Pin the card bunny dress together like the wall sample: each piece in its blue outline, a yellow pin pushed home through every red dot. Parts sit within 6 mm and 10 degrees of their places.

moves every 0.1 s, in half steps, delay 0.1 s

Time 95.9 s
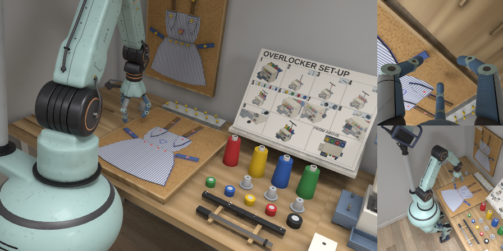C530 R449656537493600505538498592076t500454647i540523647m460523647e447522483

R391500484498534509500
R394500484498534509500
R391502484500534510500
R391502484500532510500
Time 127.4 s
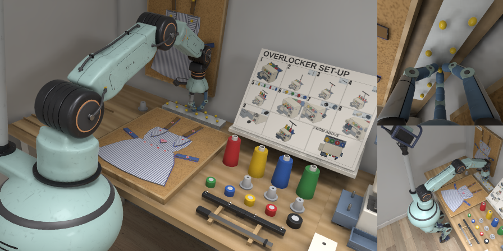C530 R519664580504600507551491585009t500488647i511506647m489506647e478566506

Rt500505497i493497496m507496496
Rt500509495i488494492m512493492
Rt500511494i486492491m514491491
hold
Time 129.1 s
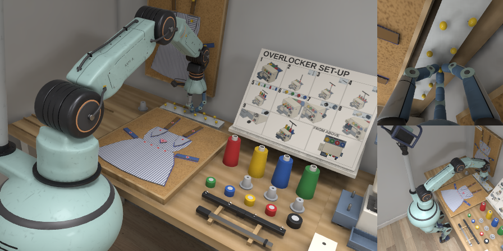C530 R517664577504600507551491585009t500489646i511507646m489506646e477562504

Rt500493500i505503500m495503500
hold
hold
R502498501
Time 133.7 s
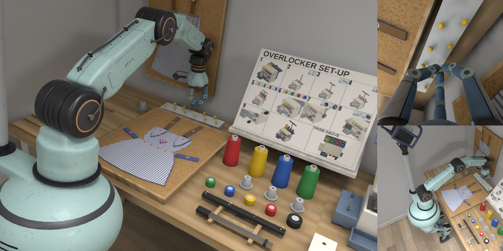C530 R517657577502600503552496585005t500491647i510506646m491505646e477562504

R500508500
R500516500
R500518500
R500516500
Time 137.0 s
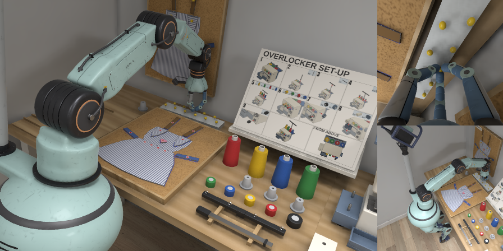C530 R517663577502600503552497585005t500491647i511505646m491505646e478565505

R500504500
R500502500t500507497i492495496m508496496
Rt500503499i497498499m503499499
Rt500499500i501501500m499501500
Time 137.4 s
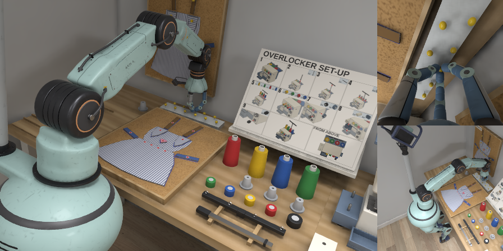C530 R517663577502600503552496585005t500490647i511506647m491505646e478565505

Rt500497500i503501500m497501500
Rt500495499i504502499m496502499
Rt500492499i505503500m494503500
Rt500495499i503502500m496502500
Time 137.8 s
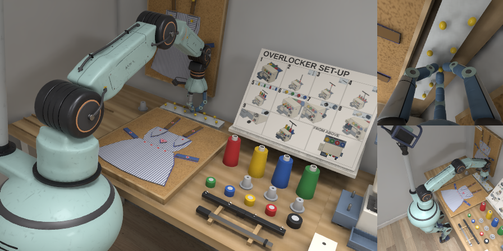C530 R517664577502600503552496585014t500485647i515507646m487507646e478565505

Ri500501500m498501501
hold
Rt500501500
R500498500
hold
Rt500505500i496498500m505498500
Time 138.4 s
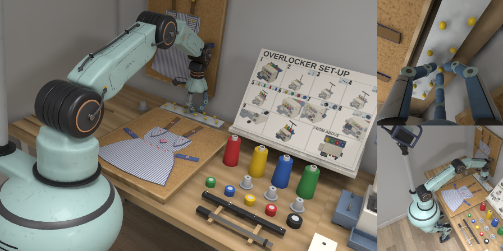C530 R517663577502600503552496585017t500484646i515508646m485508647e478565505

hold
Rt500505500i496498500m505498500
Rt500505500i496498500m505497500
Rt500505500i496498500m505497500
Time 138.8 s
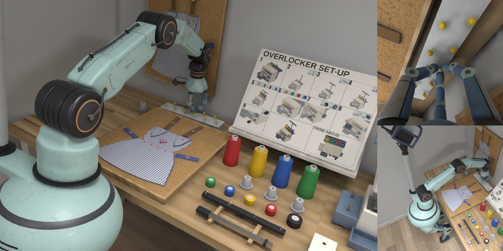C530 R517663577502600503552496585008t500489647i511507647m490506647e478565505

Rt500501499i498499499m502498498
Rt500503497i494496496m506496495
Rt500507496i490494494m510494493
Rt500508495i489494493m511494493
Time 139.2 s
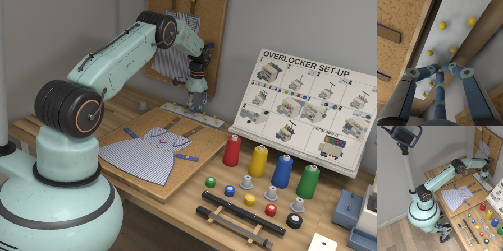C530 R517663577502600503552496585005t500490646i510506646m491505646e478565505

Rt500508496i490495494m510495494
hold
hold
R500496500
R500490500
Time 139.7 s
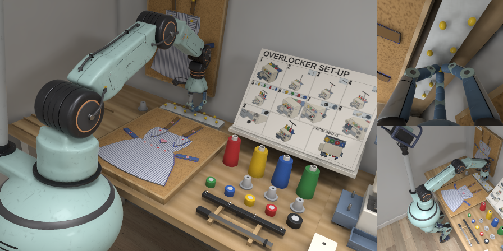C530 R517663577502600503552496585005t500490646i510506646m491505646e477565505

R500484500
R500480500
R500478500
R500478500
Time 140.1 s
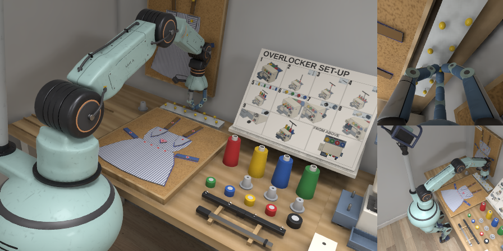C530 R517659577502600503552496585005t500490646i510506646m491505646e477563504

R500484500
R500490500
hold
hold
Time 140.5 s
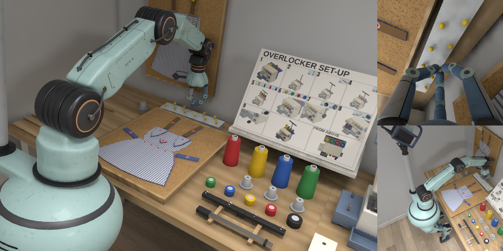C530 R517656577502600503552496585005t500490646i510506646m491505646e477562504

hold
R487490480
R473482456
R456484433
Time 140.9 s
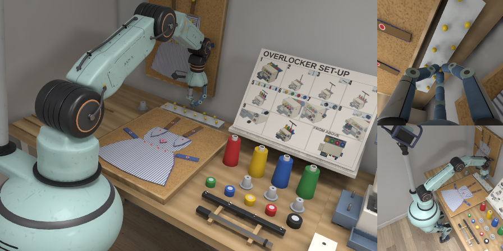C530 R514655573502600503552496585005t500490646i510506646m491505646e475555501

R446496416
R441500409
R440500408500500503500
R441500406
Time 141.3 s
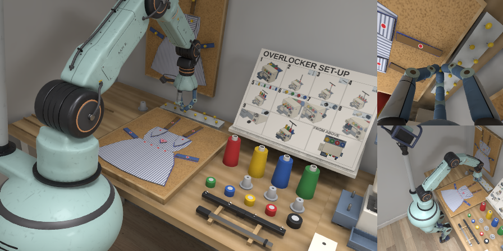C530 R502654554502600504552495585005t500490646i510506646m491505646e469537491

R442500408
R440502408
R438502407499500502500
R441500406
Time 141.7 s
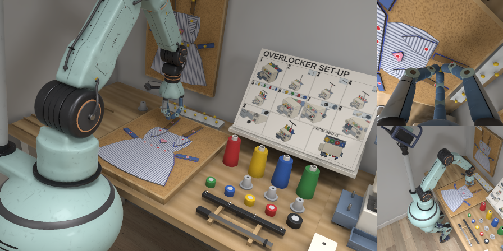C530 R489654533501600505552495585005t500490646i510506646m491505646e463525481

R442500408500500503500
R441502409i490494494m510496495
R445502414
R454500429
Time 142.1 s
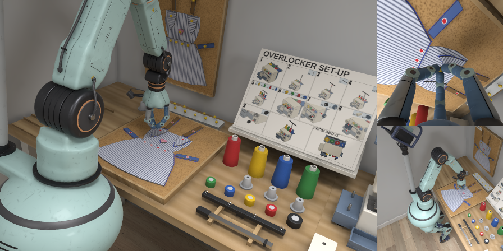C530 R477655514501600506552495585005t500490646i510506646m491505646e457517471

R468500450
R484500475
hold
hold
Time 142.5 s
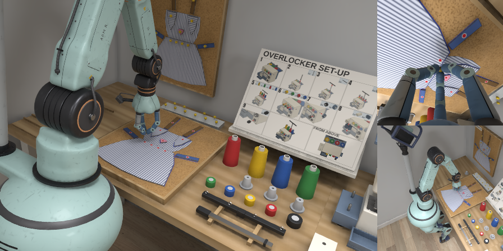C530 R472654507500600505552495585005t500490646i510505646m491505646e455514467

hold
R499508502502498501500
R498516503
R499516502
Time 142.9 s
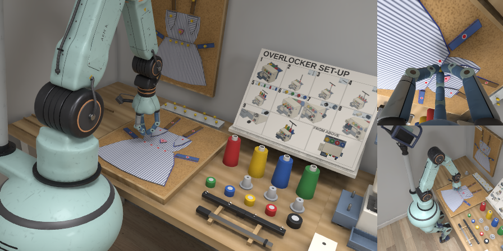C530 R472656507500600506551495586005t500490646i510505646m491505646e456515469

R500512503
R500508500
R500504500
hold
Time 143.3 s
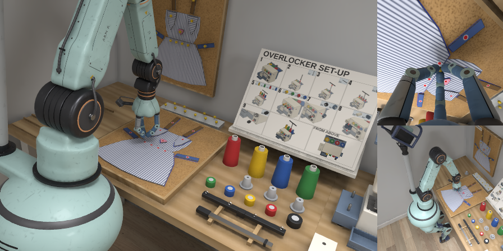C530 R472658507500600506552495586005t500490646i510505646m491505646e457516470

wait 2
R500502500
R500506500
R500508500
R500506500
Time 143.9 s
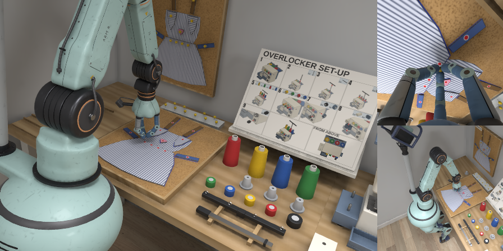C530 R472659507500600506552495586004t500490646i510505646m492505646e457517471

R500506500
R500508500
R500508500
R500506500
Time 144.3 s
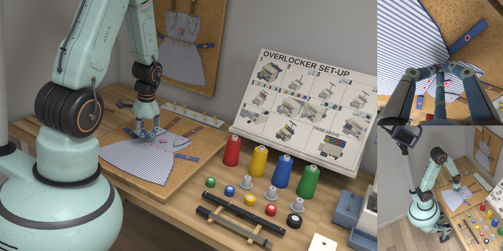C530 R472660507500600506551495586005t500490646i511506646m491505646e458518472

R500506500
R500506500
R500506500
R500508500
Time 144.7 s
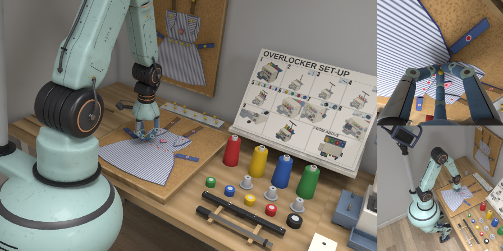C530 R472662507500600506551495586004t500491645i510505646m492505646e458519473

R500508500
R500506500i494497497m506495496
hold
hold
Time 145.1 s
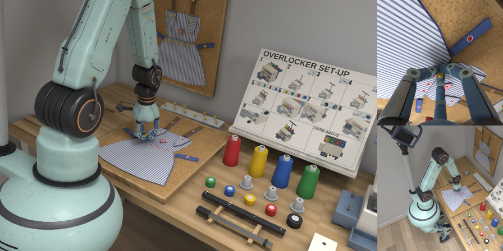C530 R472663507500600506551495586000t500493644i507503644m495503644e459519475

hold
R500502500t500509495i488493492m511494492
Rt500512493i484491489m515492489
R500502500m515492489
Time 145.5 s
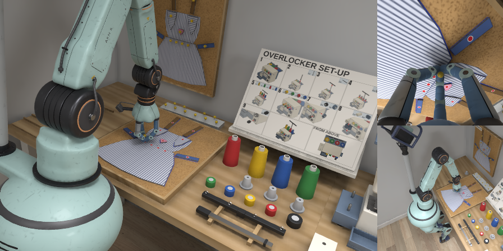C530 R472663507500600506551495586000t500494644i506504644m497502643e459520475

R500502500i484490488m513493491
R500504500t500512493i485491489m514492490
hold
Rt500501502i501500503m499502504
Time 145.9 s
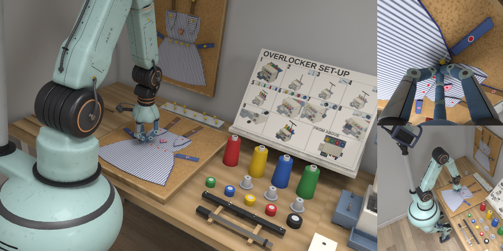C530 R472664507500600506551495586000t500493645i506504644m496501643e459520475

hold
Rt500503501i499498502m500501503
Ri497498499m501499500
R500500500t500508496i489493494m509493494
Rt500515491i481489487m518488487
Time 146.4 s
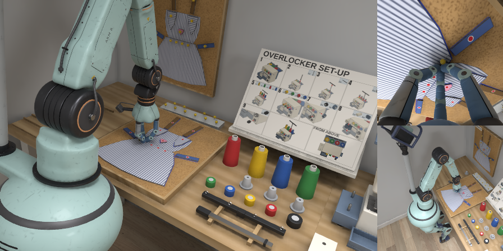C530 R472663507500600506551495586000t500493647i507504647m495504647e459520475

Rt500519488i477487483m522486483
hold
Rm521488484
R500498500t500513492i484491489m515491489
R500492500t500506496i493495495m507496495
R502482501t500503498i496497497m504498498
R507468508t500498499i501500498m499501499
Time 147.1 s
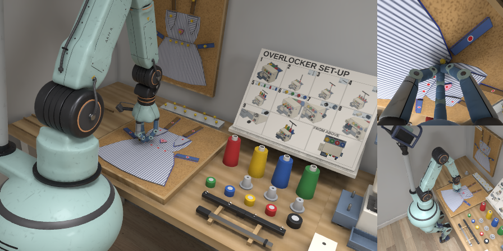C530 R472662507500600506551495586000t500493647i507503647m495504646e458518473

R517462523t500491499i507504499m492505500
R538470549t500487500i511505500m488507501
R554484567497500500500t500489500i509505501
R561496578m494504501
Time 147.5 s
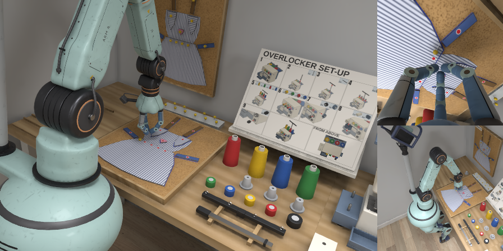C530 R478655515500600506551495586016t500483646i514507646m487509647e459518473

R565502583498500499500t500499500m498501500
R565506583498500499500i500501500
R566506584498500499500
R566504581498500499500t500501500m500499500
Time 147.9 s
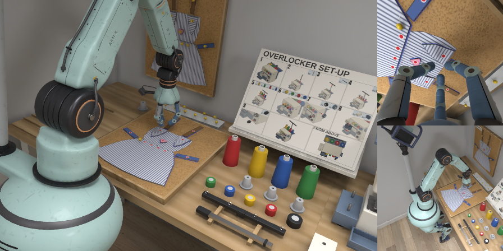C530 R492656533500600503552498586023t500480646i517509647m484511647e466528483

R565504580
R565506583498500499500t500501500i499500500
R563506582
R563504582
